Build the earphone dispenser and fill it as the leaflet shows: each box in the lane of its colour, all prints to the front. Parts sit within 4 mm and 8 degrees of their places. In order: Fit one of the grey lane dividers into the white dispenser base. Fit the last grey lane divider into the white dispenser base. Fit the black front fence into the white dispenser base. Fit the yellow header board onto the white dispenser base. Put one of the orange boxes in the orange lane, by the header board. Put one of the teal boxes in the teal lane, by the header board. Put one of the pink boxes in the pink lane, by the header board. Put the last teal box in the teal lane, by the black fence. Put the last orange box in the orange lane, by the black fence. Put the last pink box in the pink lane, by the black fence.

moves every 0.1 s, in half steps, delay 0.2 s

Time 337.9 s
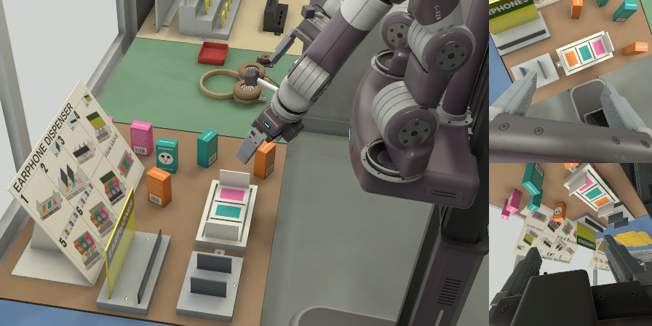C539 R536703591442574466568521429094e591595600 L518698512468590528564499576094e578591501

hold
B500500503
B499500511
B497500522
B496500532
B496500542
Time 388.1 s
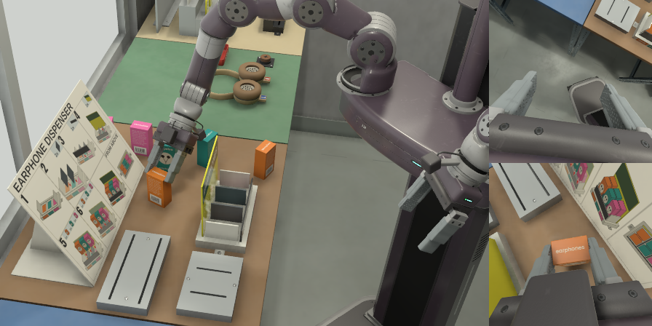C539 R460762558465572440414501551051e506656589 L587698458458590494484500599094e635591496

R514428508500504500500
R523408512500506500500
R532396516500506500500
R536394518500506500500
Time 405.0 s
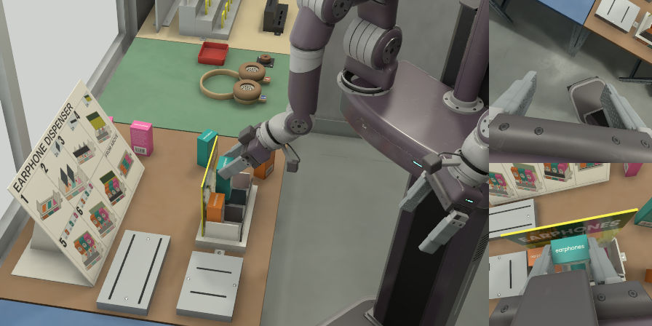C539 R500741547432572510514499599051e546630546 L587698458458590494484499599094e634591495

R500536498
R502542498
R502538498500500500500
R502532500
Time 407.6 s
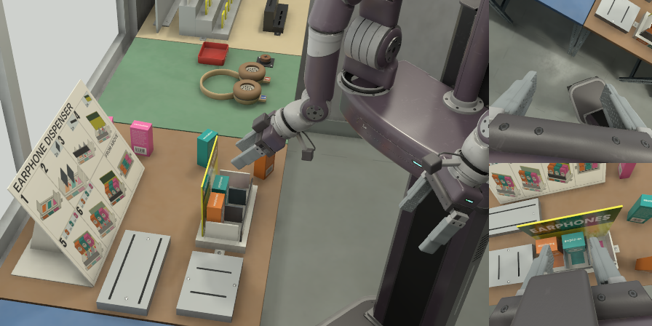C539 R508729545432572510514499599056e554621546 L587698458458590494484499599094e634591495

hold
hold
hold
B501499500
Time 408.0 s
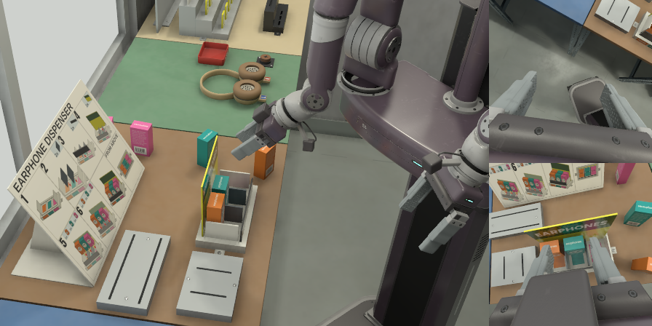C539 R508725545432572510514499599056e557615549 L587698458458590494484499599094e634591495

B505495500
B514486500
B524476499
B532468499
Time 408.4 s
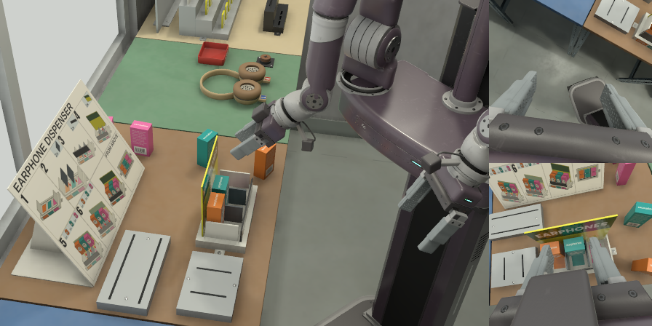C539 R506724546431572511514499599056e555615549 L586698458457590494484499599094e633591495

B539462499
B542459498
B543457498
B540460499
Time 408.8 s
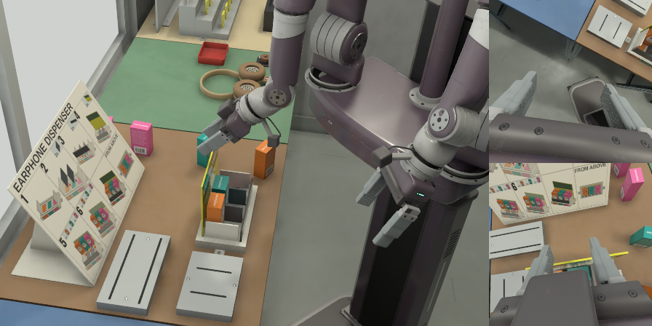C539 R485725549432572511514499599056e537615552 L564698461458590494485500599094e615591497

B535465499
B529471499
B520480499
B511490499
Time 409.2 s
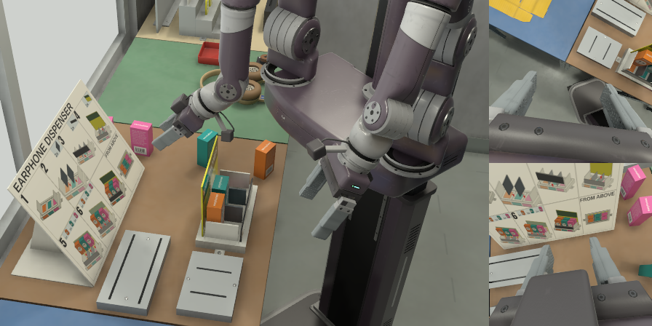C539 R460725552432572511515499599056e512615555 L539698464458591494485500599094e590591501

hold
hold
hold
hold
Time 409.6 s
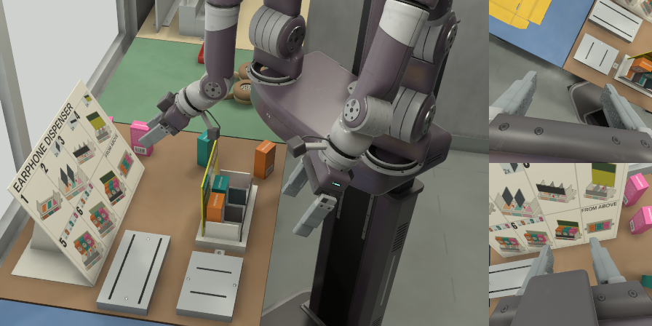C539 R455725553432572511515499599056e505615556 L534698465458590494485500599094e582591502

hold
hold
hold
hold
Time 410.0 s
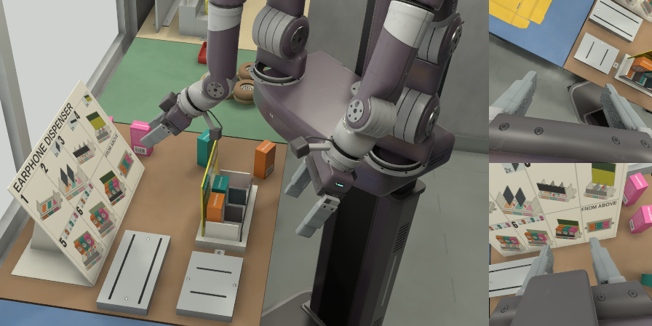C539 R456725553432572511515499599056e505615556 L534698464458590494485499599094e582591502

R502498502500498500516
R494500511500494500500
R486502521500486500500e486500523
R478502535500476500500e475498537
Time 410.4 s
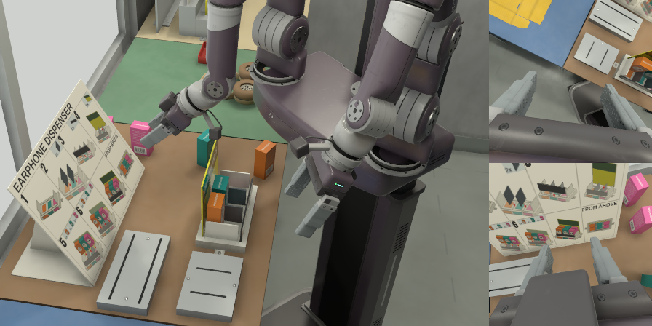C539 R456725553432572510514499599071e505615556 L534698464458590494485499599094e582591502

R472502544500470498500e461498552
R471504550500466498500e451498564
R471506550500462498500e453502576
R469504551500462500500e465504584
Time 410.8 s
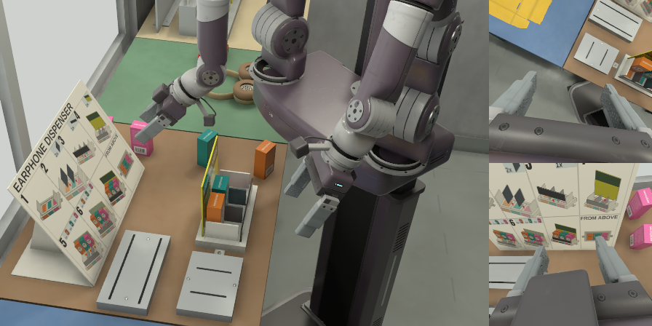C539 R450725561432573497495499600072e499615565 L534698464458590494485499599094e582590501

R469502553500462500500e475504584
R471502552502462500500e477504582 Le500502500
R473502552502462498500
R471500552502462498500
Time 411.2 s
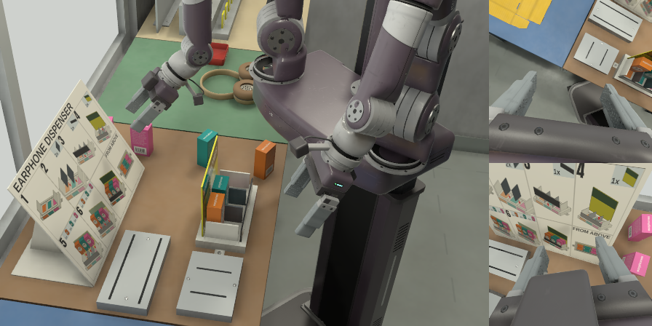C539 R443727572436574478467500594072e491615582 L534698465458590494485499599094e582590501

R471500552502462500500
R471500552502462500500
R473498552502464498500
R473498552502464498500
